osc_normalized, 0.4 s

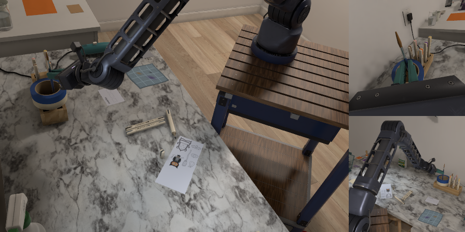R 798 584 913, 92 -8 -39, -8 -100 0, 8. Camera 211 1262 1565, 17 -71 -69, -93 -34 11

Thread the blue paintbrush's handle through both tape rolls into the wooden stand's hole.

[0.018, -0.005, -0.037, 0.000, 0.000, 0.000, 1.00]
